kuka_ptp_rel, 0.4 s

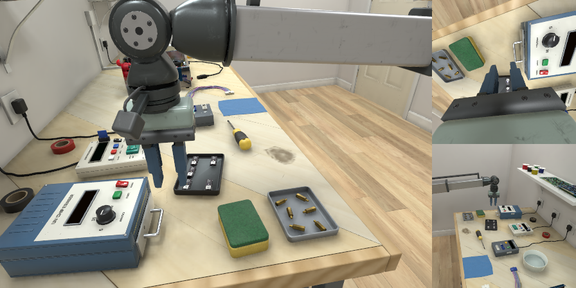R joints -43 97 246 248 0 -97 94, 772 673 121, 0 0 -100, 78 63 0, 28. Camera 498 894 365, 55 -68 -49, -80 -60 -7

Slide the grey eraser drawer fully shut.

PTP_REL {A1 0.01, A2 0.09, A3 -0.7, A4 -0.7, A5 0.00, A6 -0.10, A7 -0.01}
GRIP(49.8)
